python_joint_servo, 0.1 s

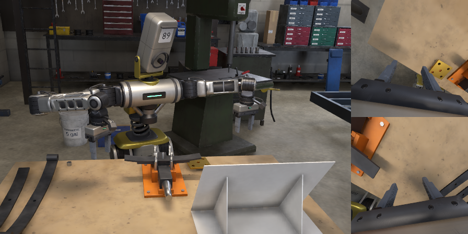R joints 99 77 -86 121 -81 100 12, 348 -320 156, 0 0 -100, 55 -84 0, 66. L joints 103 71 -86 110 -81 103 -136, 390 330 181, 0 0 -100, 5 -100 0, 64. Torso joints 389. Base. Camera 1520 -584 720, -85 42 -33, 43 90 3
right.servo_j([1.736, 1.342, -1.495, 2.117, -1.413, 1.752, 0.209])
right.gripper.move(0.066)
left.servo_j([1.793, 1.232, -1.505, 1.918, -1.407, 1.803, -2.381])
left.gripper.move(0.064)
torso.move(0.389)
base.move(0.000, 0.000, 0.000)

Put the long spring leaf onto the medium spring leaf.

right.servo_j([1.692, 1.488, -1.499, 2.061, -1.469, 1.734, 0.149])
left.servo_j([1.793, 1.231, -1.505, 1.917, -1.407, 1.804, -2.381])
